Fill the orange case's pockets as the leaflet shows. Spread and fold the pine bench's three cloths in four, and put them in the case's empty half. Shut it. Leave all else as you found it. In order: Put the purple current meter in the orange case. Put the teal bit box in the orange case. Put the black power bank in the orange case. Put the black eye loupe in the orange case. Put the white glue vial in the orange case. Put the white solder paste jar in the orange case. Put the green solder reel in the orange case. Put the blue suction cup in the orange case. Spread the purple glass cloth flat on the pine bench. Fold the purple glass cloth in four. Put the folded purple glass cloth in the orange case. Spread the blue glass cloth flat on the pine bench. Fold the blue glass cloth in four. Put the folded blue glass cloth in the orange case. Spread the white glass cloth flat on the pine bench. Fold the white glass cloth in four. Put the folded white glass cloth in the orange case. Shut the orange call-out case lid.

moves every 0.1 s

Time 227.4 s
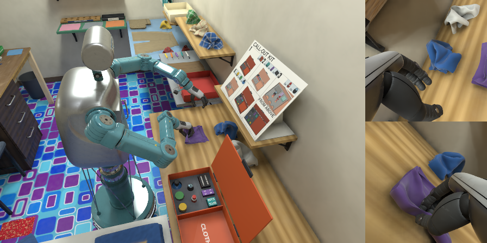C542 R506748501512599503597487523000t516541622i522555625m505557624e479698420 L526719539517599504409514538040t515480624i521425625m504425625e438670590

Rt502523490i498484493m500493497
hold
Rm500493497
Ri499483493m500492497
hold
R500500500500500500500t503523489
R501500499i500482492
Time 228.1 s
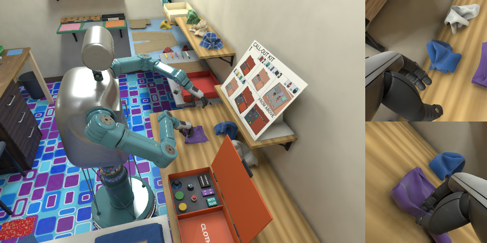C542 R506747501512599504597487523000t515541623i519556625m504556624e479698420 L526719539517599504409514538040t515480624i521425625m504425625e438670590

R502498499t503524489
R502491499499501501500 L500500500
R503484500
R505479501
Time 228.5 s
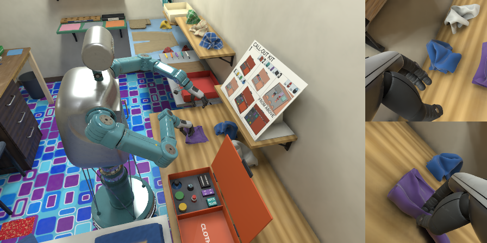C542 R506744501512599503597488522000t514541623i516556625m504555624e480697420 L526719539517599504409514538040t515480624i521425625m504425625e438670590

R507477500
R509474499500500501500
R511472498499500502500e511483500
R512470497499500503500
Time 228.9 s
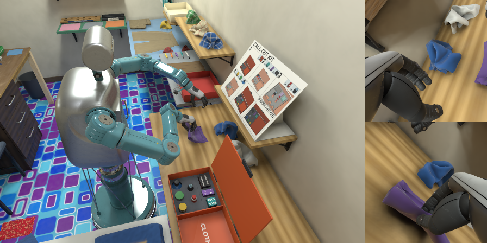C542 R510733500510599502597490522000t514541623i516556625m504555624e483692420 L526719539517599504409514538040t515480624i521425625m504425625e438670590

R512470495499500504500
R510471491499501504500
R509472487499500503500
R507473483499500502500
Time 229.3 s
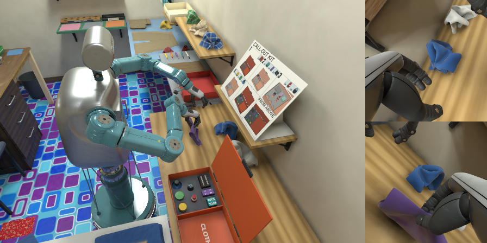C542 R514721497505600501597495522000t514541623i517556625m504555624e487686418 L526719539517599504409514538040t515480624i521425625m504425625e438671590

R505474478499499502500
R503475475
R502476472499499501500e504486475
R500477472499499502500e503486474
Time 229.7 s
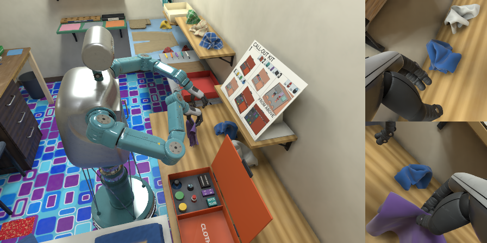C542 R515711487503600500597497523000t514541623i517556625m504555624e488681409 L526719539517599504409514538040t515480624i521425625m504425625e437670590

R499479471499499502500
R500479471499499502500
R500479471
R500480472500498501500
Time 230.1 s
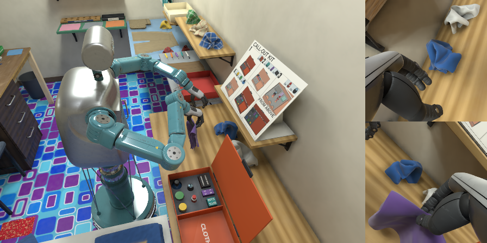C542 R515702475501600500597499525000t514541623i517556625m504555624e488676399 L526719539517599504409514538040t515480624i521425625m504425625e437670590

R500482475500498501500
R500485480
R499488484499500501500
R500492489
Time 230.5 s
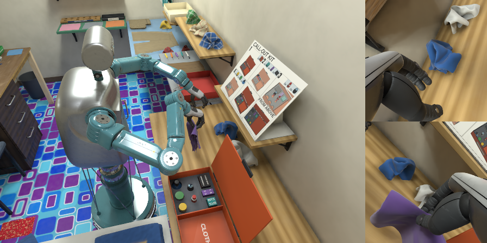C542 R515695466500600500596500527000t514541623i517556625m504555624e487673391 L526719539517599504409514538040t515480624i521425625m504425625e437670590

R500495493
R500498497500500501500
hold
hold
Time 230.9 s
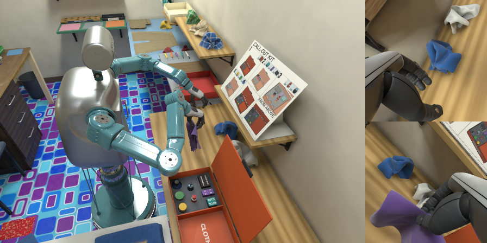C542 R515694464499600499596501527000t514541623i517556625m504555624e487672389 L526719539517599504409514538040t515480624i521425625m504425625e437670590

hold
hold
hold
hold
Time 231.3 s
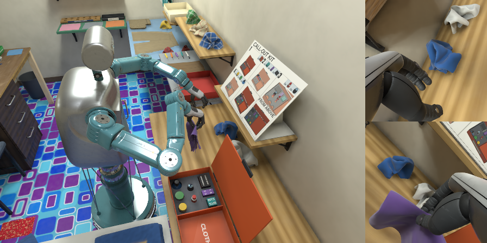C542 R515694464499600499596501527000t514541623i517556625m504555624e487672389 L526719539517599504409514538040t515480624i521425625m504425625e437670590

hold
hold
hold
hold
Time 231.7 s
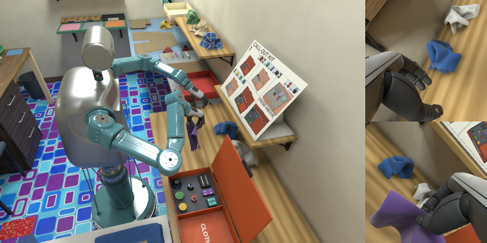C542 R515694464499600499596501527000t514541623i517556625m504555624e487672389 L526719539517599504409514538040t515480624i521425625m504425625e437670590

hold
hold
R501500497
R501500493
R502499487500500499500
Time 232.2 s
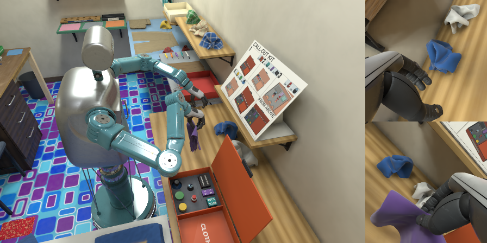C542 R515694462500600499596501527000t514541623i517556625m504555624e486672388 L526719539517599504409514538040t515480624i521425625m504425625e437670590

R503499481
R505498474
R506498468501500499500e484493467
R507498462
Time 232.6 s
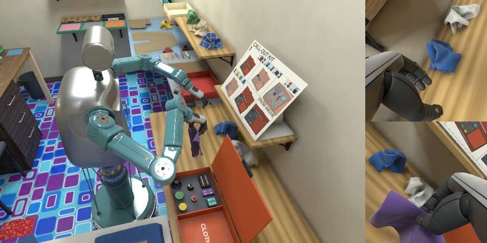C542 R517693451501600500596499527000t514541623i517556625m504555624e481671378 L526719539517599504409514538040t515480624i521425625m504425625e437670590

R507498459500500498500
R507497458
R507497458501501498500
R508497458
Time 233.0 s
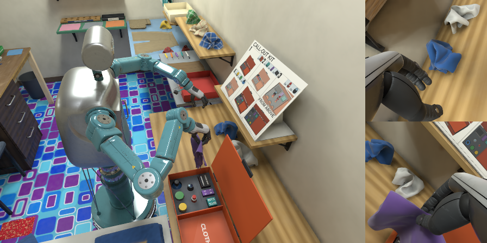C542 R520692433504600501597496526000t514541623i517556625m504555624e470667363 L526719539517599504409514538040t515480624i521425625m504425625e437670590

R508497458
R508498458500500499500
R508498458500500498500
R508499458500501498500
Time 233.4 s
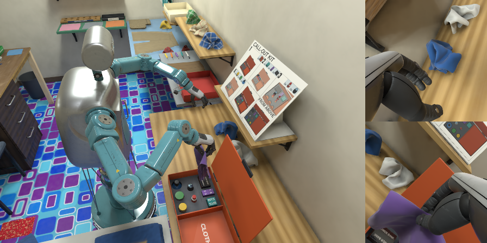C542 R523691416506600501596494526000t514541623i517556625m504555624e457661351 L526719539517599504409514538040t515480624i521425625m504425625e437670590

R509499459501501498500
R509500461501501498500
R508500462500501498500
R508501463500501498500
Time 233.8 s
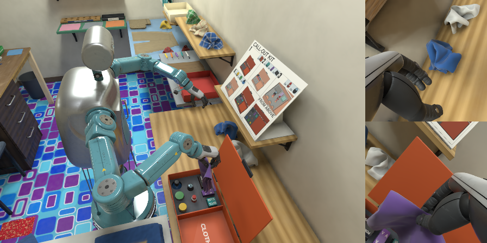C542 R527691399509600502597491524000t514541623i517556625m504555624e446654345 L526719539517599504409514538040t515480624i521425625m504425625e437670590

R509501463501500498500
R509501463501500498500
R509501463500501497500
R509502463
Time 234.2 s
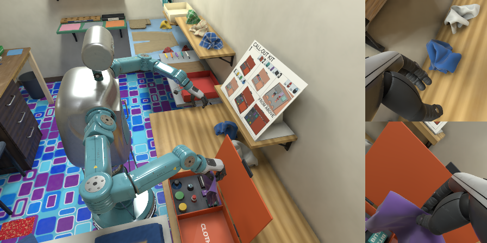C542 R531692384512599502596488524000t514541623i517556625m504555624e438648343 L526719539517599504409514538040t515480624i521425625m504425625e437670590

R509502463500501498500
R509502463501501498500
R509502463501501498500
R509502463500501498500
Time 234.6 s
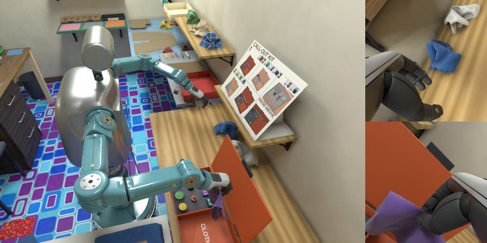C542 R535693369514599504596485523000t514541623i517556625m504555624e435645342 L526719539517599504409514538040t515480624i521425625m504425625e437670590

R509503464500501497500
R508505470500501497500
R506508478500501497500
R504511488501500496500
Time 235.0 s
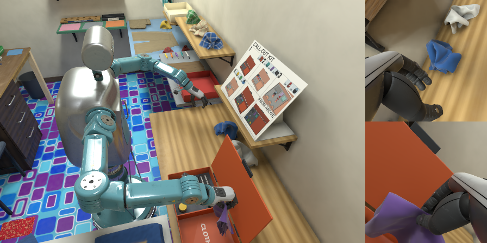C542 R538695357519598504596481522000t514541623i517556625m504555624e435646342 L526719539517599504409514538040t515480624i521425625m504425625e437670590

R502512494501500496500
R501510498500500497500
R501508500500500497500
R500506501
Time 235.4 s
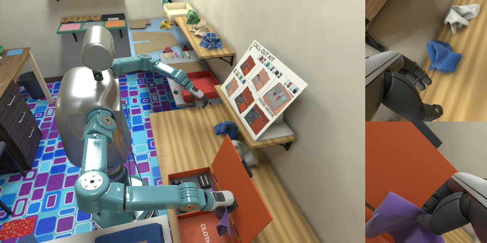C542 R538699356523597504595476522000t514541623i517556625m504555624e434646342 L526719539517599504409514538040t515480624i521425625m504425625e437670590

R500504500
R500502500
hold
R500500500501500500500
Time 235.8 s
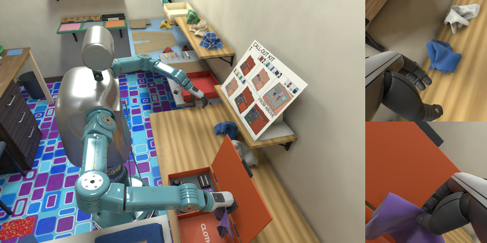C542 R538700356524597505595476522000t514541623i517556625m504555624e434646342 L526719539517599504409514538040t515480624i521425625m504425625e437670590

hold
hold
hold
hold
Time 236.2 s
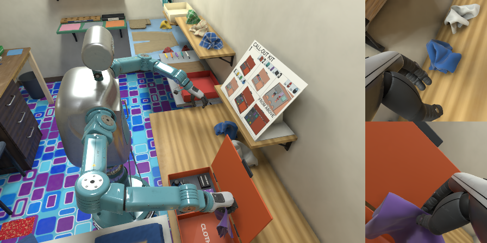C542 R538700356524597505595476521000t514541623i517556625m504555624e434646342 L526719539517599504409514538040t515480624i521425625m504425625e437670590

hold
hold
hold
R500502500
R499504500
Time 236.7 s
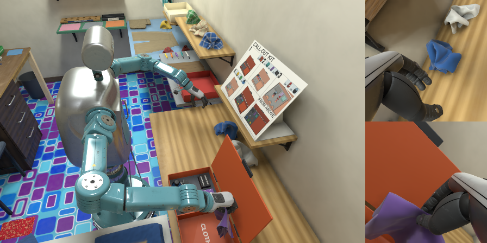C542 R538700356524597505595476521000t514541623i517556625m504555624e434646342 L526719539517599504409514538040t515480624i521425625m504425625e437670590

R499508500500500499500
R499512500
R499515500500500499500
R500517500500500499500
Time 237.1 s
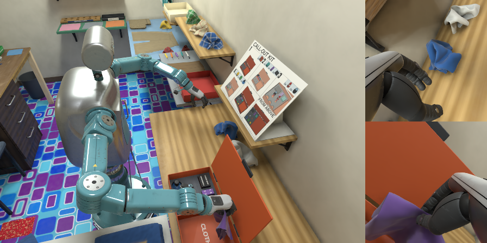C542 R538705356525597505594474521000t514541623i517556625m504555624e435646342 L526719539517599504409514538040t515480624i521425625m504425625e437670590

R502517501501500498500
R503516501501500497500
R504515501
R504515501500500498500
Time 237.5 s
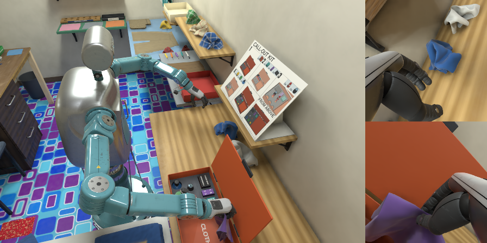C542 R540712357528596506593472521000t514541623i517556625m504555624e436648342 L526719539517599504409514538040t515480624i521425625m504425625e437670590

R502515500
R498515499
R492514498500500501500
R487511497499500503500
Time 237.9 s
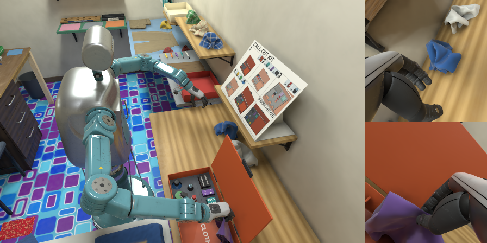C542 R538718356528596506594472521000t514541623i517556625m504555624e437650342 L526719539517599504409514538040t515480624i521425625m504425625e437670590

R484510496499500505500
R483510496499500505500
R484511496499500506500
R484511497498500507500
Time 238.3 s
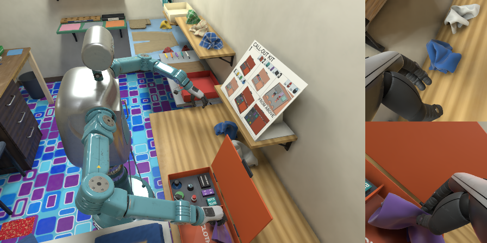C542 R531723355520598504595480522000t514541623i517556625m504555624e435648342 L526719539517599504409514538040t515480624i521425625m504425625e437670590

R485511496498500508500
R485511496498500508500
R486512497498500508500
R486513497498500509500
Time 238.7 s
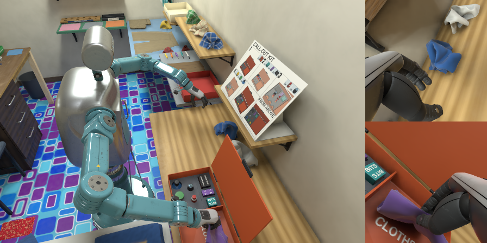C542 R524727353509600501597491522000t514541623i517556625m504555624e435647342 L526719539517599504409514538040t515480624i521425625m504425625e437670590

R487513497498500509500
R488514497498500510500
R488514497498500510500
R488514497497500511500
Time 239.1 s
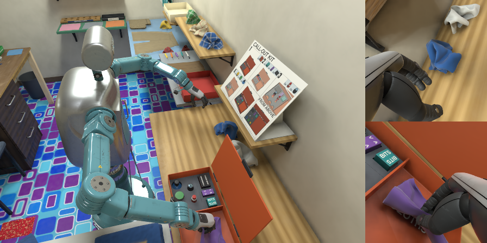C542 R518733352494600499597506522000t514541623i517556625m504555624e436648342 L526719539517599504409514538040t515480624i521425625m504425625e437670590

R488514497497500510500
R490514498498500509500
R491513498498500507500
R492513498498500506500
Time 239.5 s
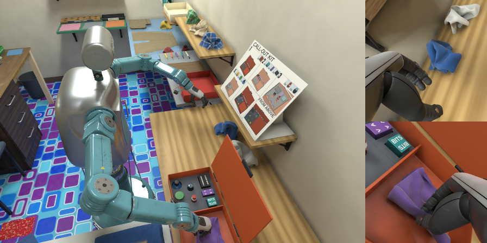C542 R514739351483598495596518522000t514541623i517556625m504555624e438650343 L526719539517599504409514538040t515480624i521425625m504425625e437670590

R492513498499500506500
R493512498499500506500
R495509498499500504500
R497507500499500502500
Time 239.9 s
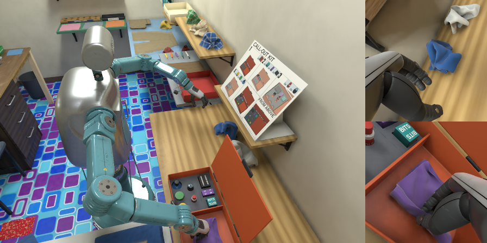C542 R511743350476597494594525521000t514541623i517556625m504555624e439653343 L526719539517599504409514538040t515480624i521425625m504425625e437670590

R498505500
R499503500500500501500
hold
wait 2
Rt504521490i503484493m501494497
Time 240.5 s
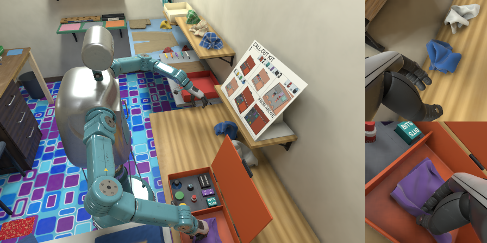C542 R510744350475597494594526521000t514541623i517556625m504555624e440653343 L526719539517599504409514538040t515480624i521425625m504425625e437670590

Rt503510496i503491497m501499499
Rt501497501i503501500m500504501
Rt500492501i502506500m500506501
Rt500491501i502506500m500506501
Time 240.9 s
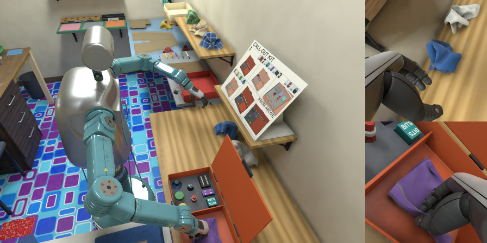C542 R510744350475597494594526521008t515536624i520559625m504560625e440653343 L526719539517599504409514538040t515480624i521425625m504425625e437670590

Rt500493501m500503501
Rt500497500m500501500
hold
Rt500498500i500503501m500502500
R499499500
R499498500t500495500i500505500m500505500
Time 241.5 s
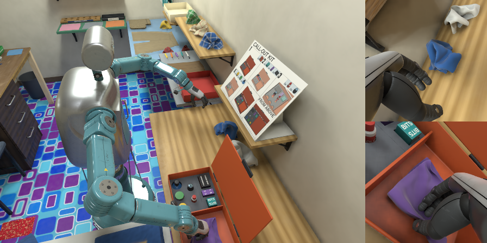C542 R510744350475597494594526521018t515531624i521564626m504563626e440653343 L526719539517599504409514538040t515480624i521425625m504425625e437670590

R498497500
R499496500t500495500i500504500m500504500
R500495500t500496500i500503500m500504500
R502492500500500499500i500503500
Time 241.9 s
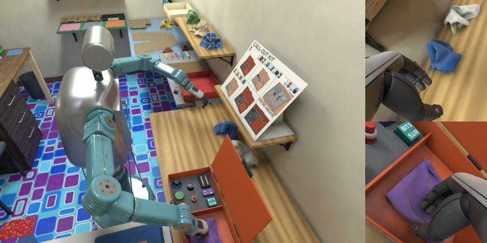C542 R510743350475597494594526521028t515525624i521568625m504568625e439652343 L526719539517599504409514538040t515480624i521425625m504425625e437670590

R502489501t500498500
R503482501501500497500t500497500i500503500m500503500
R504473501501500495500e489490497
R507465501501499495500t500497500i500503500m500503500e489488498
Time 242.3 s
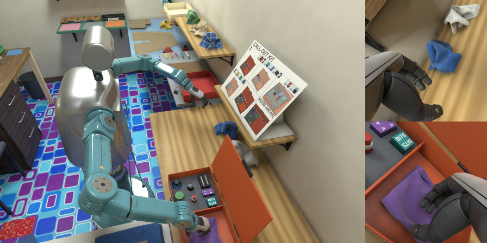C542 R511735350479598495595522521034t515522624i521572625m504572625e436649342 L526719539517599504409514538040t515480624i521425625m504425625e437670590

R510462501501497496500e493491499
R514464500501495499500t500498500
R519464501501492500500m500501500
R519467500500491501500i500501500
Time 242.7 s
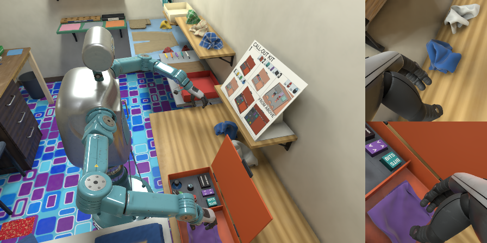C542 R517720351483598495594518528038t515520624i521573625m504573625e435647342 L526719539517599504409514538040t515480624i521425625m504425625e438671590

R517471500499492502500
R514477500499494502500
R510485500500496501500
R505492500
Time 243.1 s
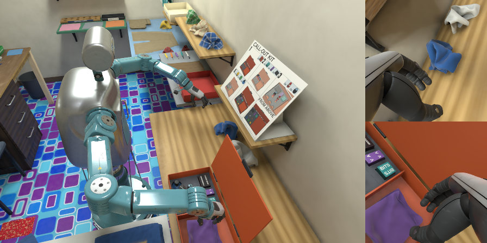C542 R523710351481598492591520537039t515520624i521574625m504574625e440651343 L526719539517599504409514538040t515480624i521425625m504425625e438671590

R502497500500499500500
R501499500
hold
hold
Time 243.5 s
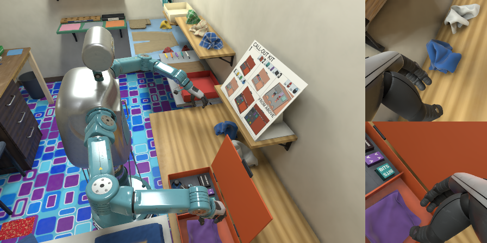C542 R524709351481598492590520538039t515520624i521574625m504574625e441652343 L526719539517599504409514538040t515480624i521425625m504425625e438671590

R499498506502500500500 L502501498499500500500
R497495513504500501500 L506503496499501500500
R495489524508500502500 L511506492498502500500
R494485534512499502500 L516508489498503499500
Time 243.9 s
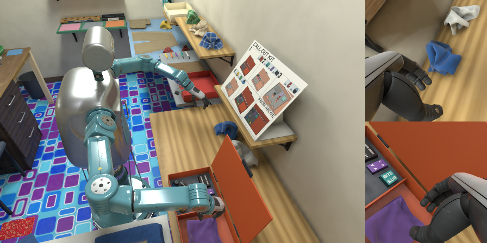C542 R522707356480598498590519539039t515520624i521574625m504574625e440651343 L528721538517599502409514539040t515480624i521425625m504425625e439672589

R493483540514499502500 L518510487497503499500
R492483542514499503500 L519510486497503499500
R492483543515500503500 L519510486497503499500
R492485544515499503500 L519510486497503499500
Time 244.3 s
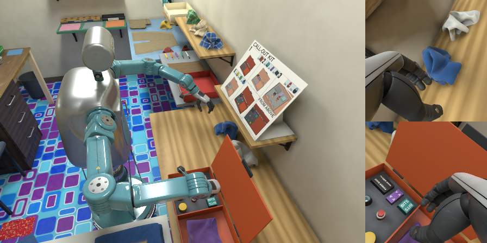C542 R519700374477596517589514543039t515520624i521574625m504574625e439650343 L536725532517598497411517543040t515480624i521425625m504425625e445674582

R493487544515499503500 L519510486497503499500
R494489544515499504500 L520510486497503499500
R495491543516499506500 L519511486497503499500
R496493541516498508500 L518512487497503499500
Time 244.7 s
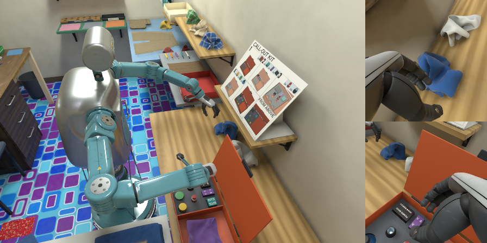C542 R516695393471588536588509547039t515520624i521574625m504574625e441651344 L544729526518598492413520546040t515480624i521425625m504425625e451677573

R497495541516497509500 L514512490498502499500
R497497541515497509500 L511511493499502500500
R497499542515498509500 L507510495
R498500542516498509500e516513508 L505510497
